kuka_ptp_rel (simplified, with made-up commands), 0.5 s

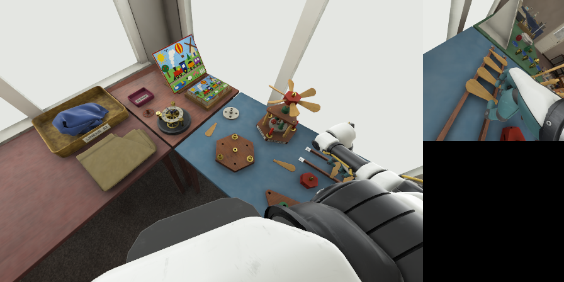R joints -19 58 78 39 -95 145, 151 -666 43, -1 0 -100, -88 -48 1, 22, tips 17 21 106, 17 73 108, 6 43 74, -10 40 66, -21 39 60. Torso joints 442. Base. Camera 57 -30 732, 52 -18 -83, -32 -95 0

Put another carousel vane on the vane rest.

PTP_REL {A1 -10.06, A2 -0.24, A3 17.32, A4 -13.33, A5 4.74, A6 -10.45}
GRIP(23.6)
